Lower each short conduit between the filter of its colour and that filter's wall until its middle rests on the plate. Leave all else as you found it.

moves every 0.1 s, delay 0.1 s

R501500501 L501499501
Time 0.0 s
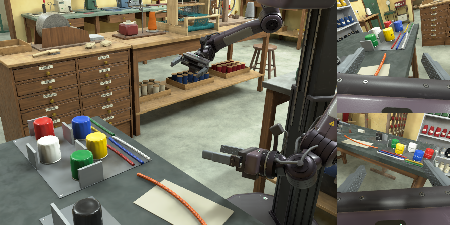C524 R515598577452507412414475545110e610554625 L528611439415507552551532580110e621535437

R499498502503499505500e500497507 L498495502499500499500
R497496502508499512500e501494515 L493488505498501496500
R494494503514497521500 L488481508498502493500
R492492505520496529500 L483474511497503490500
R490489506524494535500 L480469512496504488500
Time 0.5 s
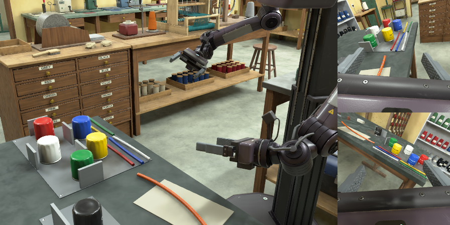C524 R513596578453510412422448536110e610552630 L524605442417515553555530578110e622528431

R488488506527492540500 L479468513496504488500
R487488506528491542500 L479466514496504487500
R488488506528490543500 L479465514496504487500
R488487506528488543500 L479465514495504487500
R488487506528487542500 L479465514495504487500
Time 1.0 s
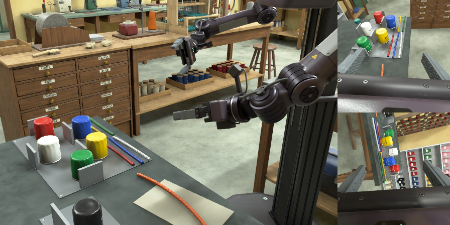C524 R506590580455520413476403490110e607547641 L513589448426536557566522572110e616504419

R487487506528486542500 L479465513496504487500
R488488506527485542500 L479465513496504487500
R488487506526483542500 L479465512496504487500
R488487505526482542500 L480465512496505487500
R488488506526481541500 L483469512496504488500
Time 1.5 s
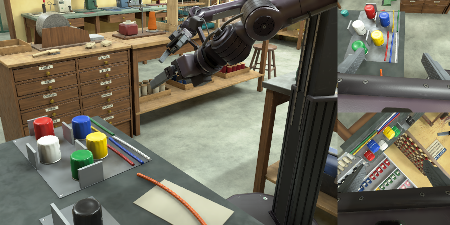C524 R499583583459532415558437449110e599539654 L500570455442558557575510566110e611497417

R488488506526480541500 L486473511496503490500
R488487506525479541500 L490480508497503492500
R489487505524478541500 L494486506498502494500
R488487506524477540500 L497492504499501497500
R489487506524475539500 L500496501
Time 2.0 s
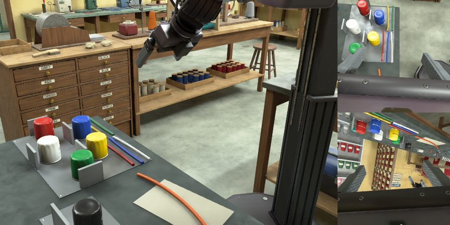C524 R491576586463544418592532476110e588527665 L492556460457571556579500561110e598507419

R489486506523474539500
R488486505523473539500
R488487505522472539500
R488487506522471538500
R488487507521470537500
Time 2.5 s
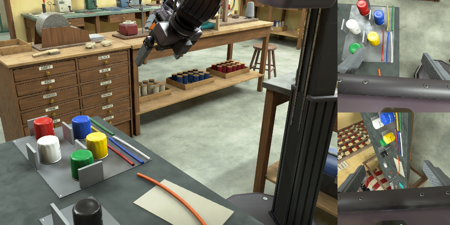C524 R484570589468553422547581536110e575512672 L492556460457571556579500561110e597507420

R489487507521469537500
R489487506520468537500
R489487506519467536500
R488487506519466535500
R488487506519465534500
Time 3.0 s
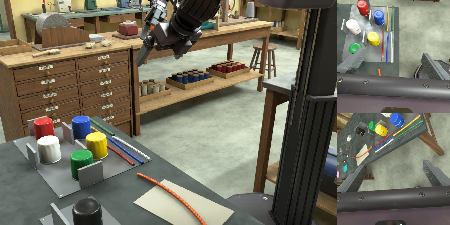C524 R476562593473564428449554567110e565506672 L492556460457571556579500561110e597507420

R490488505517468531500
R492490504513473525500
R495492503510479518500
R497494502506486512500
R499497501503493507500
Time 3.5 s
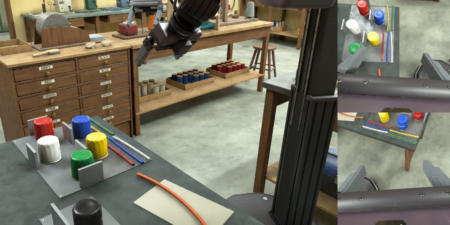C524 R471557595477570433407504536110e557505669 L492556460457571556579500561110e597507420

hold
hold
R501499501500500500500
hold
hold
L502499501
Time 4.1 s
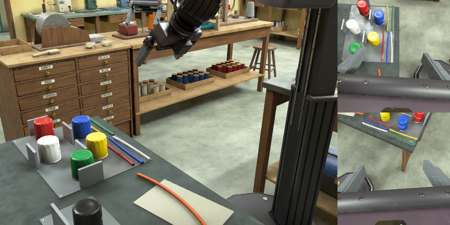C524 R470556595477571433405500532110e557505669 L492556460457571556579500561110e597507420

R502499500 L503499501
hold
hold
L501499500
B502499502
B506496506
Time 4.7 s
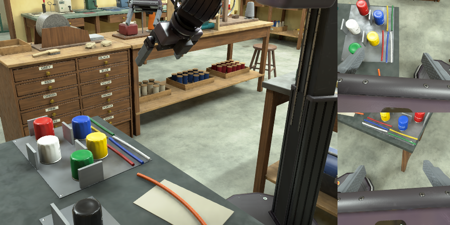C524 R470556595477571433405500532110e557505669 L492556460457571556579500561110e597507419

B512492511
B519488517
B526485522
B531482527
B535479531
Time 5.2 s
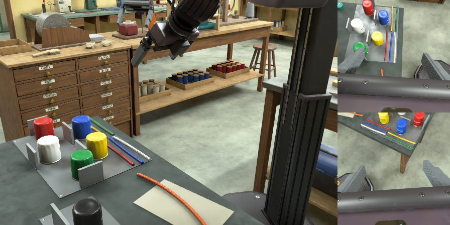C524 R460556591480571432404500527110e541506669 L488556457454570554576500565110e594507422

B539477535
B543475538
B547474541
B549473543
B550472544
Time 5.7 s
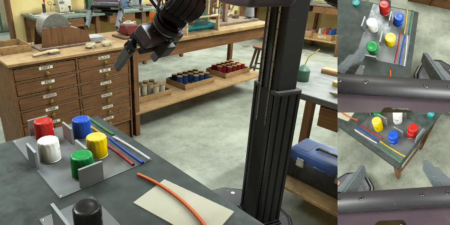C524 R430556578490571430401500514110e501505666 L478556450447571547566500575110e588507429

B550471544
B550471544
B548472543
B546474541
B544475538
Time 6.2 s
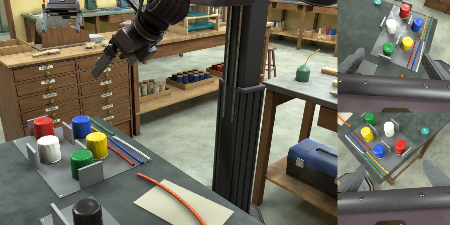C524 R397557556502571429400500497110e452505655 L465556438440571537553500585110e579507437

B540477536
B536479532
B531482528
L503499501500500500500 B525485523
B519488518
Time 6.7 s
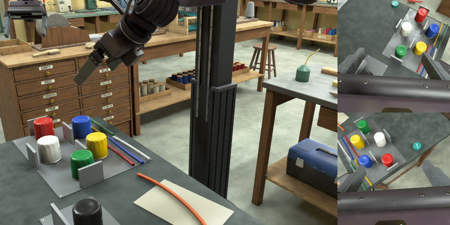C524 R374557535512571430401500483110e416505641 L458556427436571529541500591110e571506441

B514491512
B508495506
hold
hold
hold
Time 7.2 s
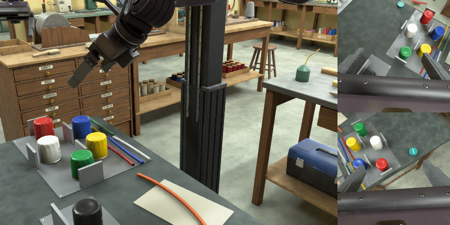C524 R368557529515571431402500479110e405505636 L456556424435571526537500593110e568506442

hold
hold
hold
hold
hold
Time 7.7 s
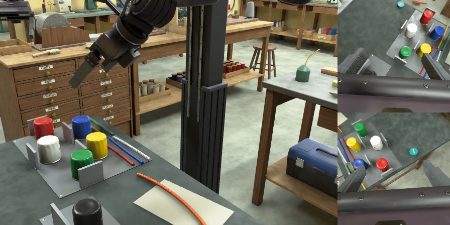C524 R369557529515571431402500479110e405505636 L456556424434571526537500593110e567507442

hold
hold
R501501501 L501501501
R501506501e499509497 L501506501e496508499
R501513501e499516497 L501513501e497516499
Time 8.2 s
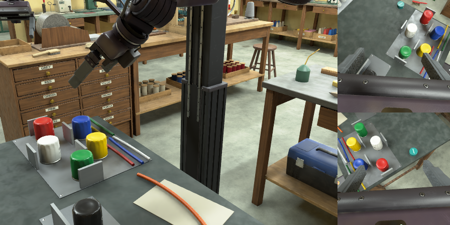C524 R369557529514571431402500479110e405505636 L456556424434571526537500593110e567507442

R501519501e498521497 L501519501e497521499
R501523501e499523497 L501523501e497523499
R501523501e499523497 L501522501e497523499
R501522501e499523497 L501521501e497523499
R501519501e499522497 L501520501e497522499
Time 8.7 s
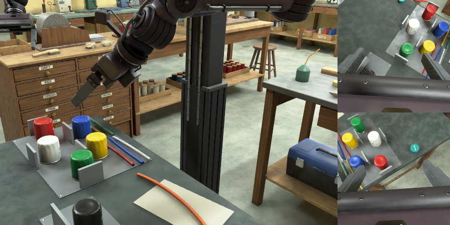C524 R369567529515571431402500479110e406516636 L456566424435571527537500593110e567517442

R501518501e499521497 L501519501e497521499
R501518501e499521497 L501518501e497521499
R501519501e499521497 L501518501e497521499
R501518501e499521498 L501517501e497521499
R501519501e499522498 L501519501e497522499
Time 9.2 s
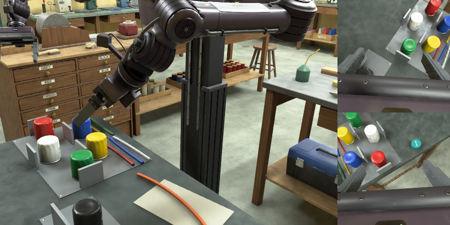C524 R369579529515571431402500479110e406527636 L456579424435571526537500593110e567528442

R501518501e499522498 L501518501e497522499
R501513501e498520498 L501513501e497520499
R501506501e499513498 L501506501e497512499
hold
hold
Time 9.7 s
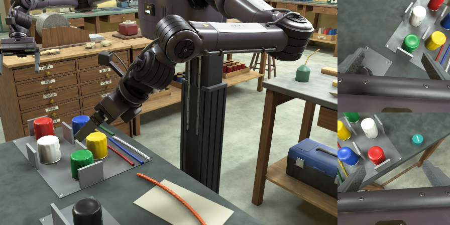C524 R368587529514571431402500480110e405536636 L456587424435571526537500593110e567538442

hold
hold
L506504513499503498460
L513509526497507496460
L519514539495510494460
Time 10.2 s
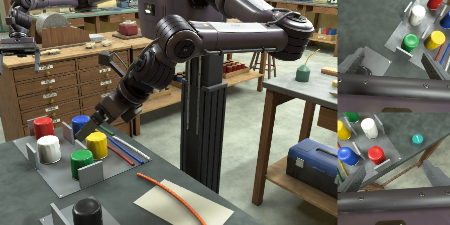C524 R369587529515571431402500479110e405536636 L457588426436572527539500592110e568537442

L523518549495512493500
L525520553495513492460
L526520553494514492460
L525520552494514492460
L525522551495514492460
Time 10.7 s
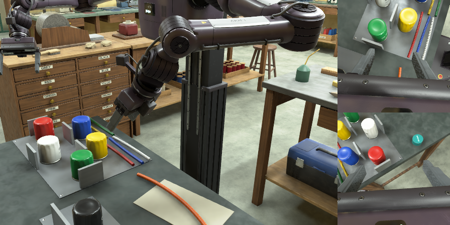C524 R369587529514571431402500479110e405536636 L468596449451581532557502582072e574532444

L523529548495513492500
L520537541496511493500
L514543528497508496500
L509545516498504498500
L505536508499502499500
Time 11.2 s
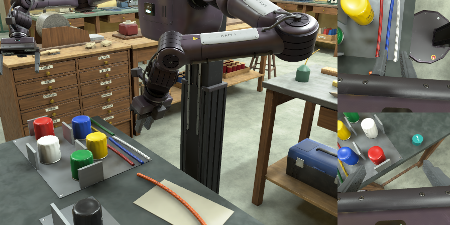C524 R369587529515571431402500479110e405536636 L479613474471590533575500566025e572540446

L502523502
L501511500
hold
hold
hold
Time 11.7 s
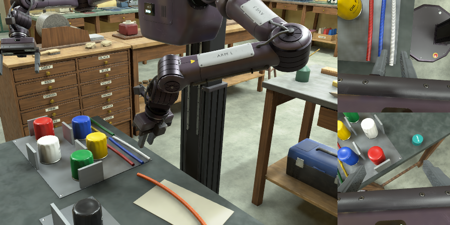C524 R368587529515571431402500479110e405536636 L481628477473591532577500564025e571545447

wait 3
L501500499
hold
L501499500
hold
L500501501
L497509504501499500500
L494517507
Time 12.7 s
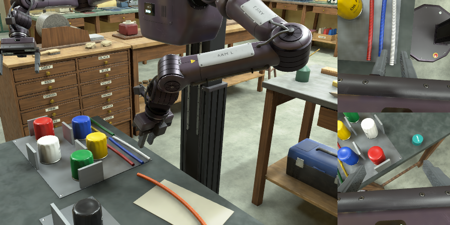C524 R369587529515571431402500479110e405536636 L481628476473591532577500564025e571545447

L494518507500499500500
L495515506
L497512505
L498509504
L499505502
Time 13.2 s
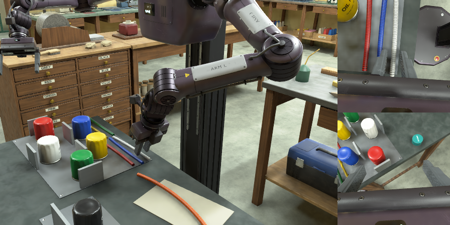C524 R368587529515571431402500479110e405536636 L478636479472590533576500565025e568552449

hold
L501500500
L501500500500500500476
hold
hold
hold
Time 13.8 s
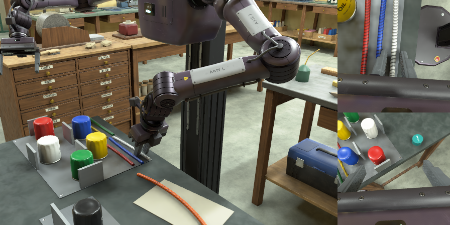C524 R368587529515571431402500479110e405536636 L477638480473591533576500565019e567553449

hold
hold
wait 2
L501486500
L501471500
L500457500
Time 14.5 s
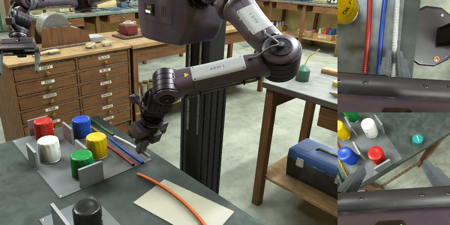C524 R368587529515571431402500479110e405536636 L477633480472590532576500565008e567552449

L496449499
L485450494
L471456490e468500486
L457471485e453498482
L449487482e446492482
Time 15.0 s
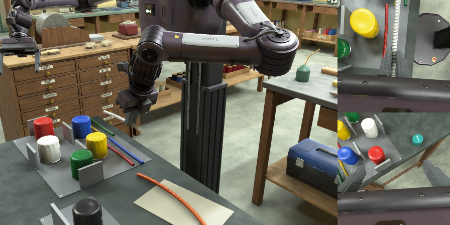C524 R369587529514571431402500480110e405536636 L467609477472590532576500565008e561546443

R501499500 L445495481e445489486
L445498480e445488491
L446499480e446489496
L446499480499500501500e446487500
L446500480e445486505
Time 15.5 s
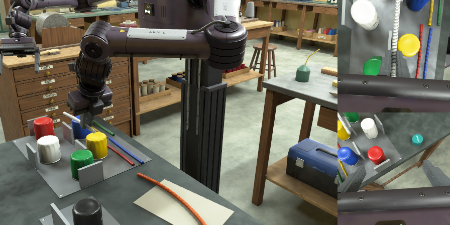C524 R368587529514571431402500480110e405536636 L439607467473591533576499565008e531541437

L447501480e444484510
L452508482499500501500e446485514
L460514484e451494519
L476517490
L492517497
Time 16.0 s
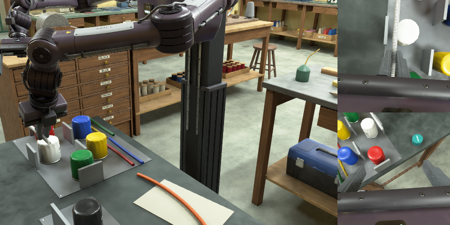C524 R368587529515571431402500480110e406536636 L410612456473591532576499565008e503534443

L501511499
hold
L502500501
hold
hold
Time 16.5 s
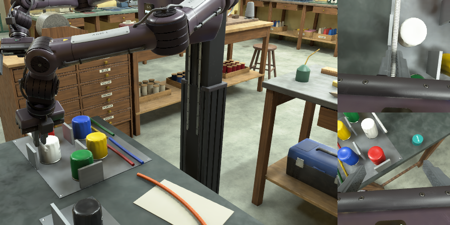C524 R369587529514571431402500479110e406536636 L409616456472591532576500565008e500536446

hold
hold
L503499501
hold
hold
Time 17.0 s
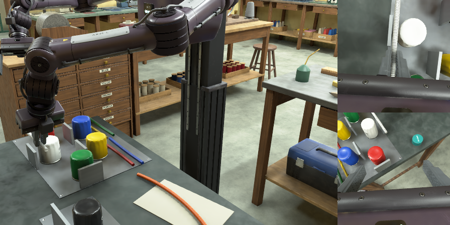C524 R368587529515571431402500479110e406536636 L409616456473591532576500565008e500536446

hold
L502510500500501500500
L502521500
L501526500
L502526500
L502525501
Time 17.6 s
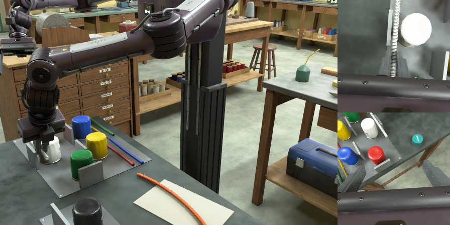C524 R368587529515571431402500479110e406536636 L409623456473591533577500564008e498539448

L502521500
L502517500
L502512500
L502510500
L502510500
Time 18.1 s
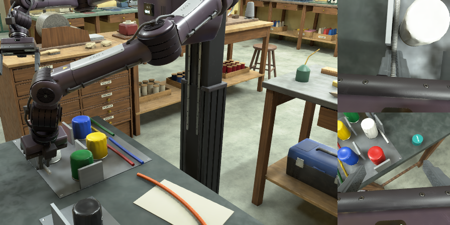C524 R368587529515571431402500479110e406536636 L409635456473591532577500564008e495543452

hold
L502500501
hold
hold
L502499500500500500510
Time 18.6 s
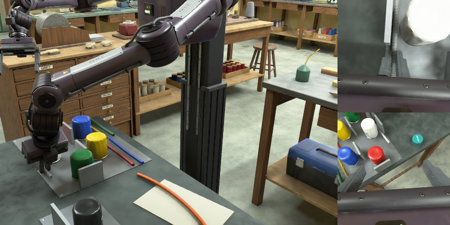C524 R368587529515571431402500479110e406536636 L409638456473591532577500564008e494544453

L502499501500500500508
hold
hold
L502499500
hold
hold
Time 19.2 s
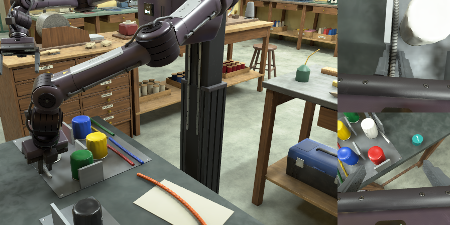C524 R368587529515571431402500479110e406536636 L409638456473591532577500564016e494544453

hold
L502486501
L502472501
L502459500
L504451503501500500504
L510450513
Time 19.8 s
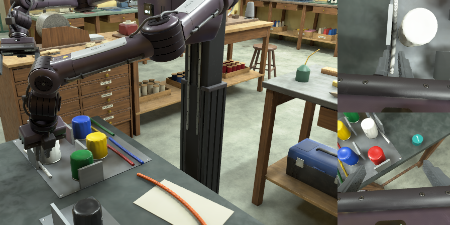C524 R368587529515571431402500479110e406536636 L409624456473591532577500564016e497540449

L516455524501500500500
L523469535502500501500
L528484544502499501500
L531494548502499501500
L531498549502500501500
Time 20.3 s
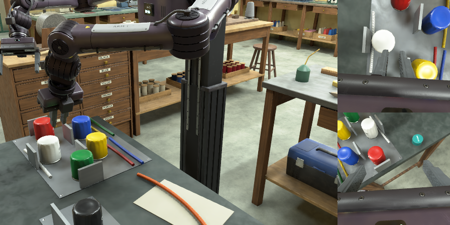C524 R369587529515571431402500479110e406536636 L420607474471590533576500565020e511536440

L530499548502500501500
L530499548502500502500
L531500549502500502500
L531503548502499501500
L529512545502499501500
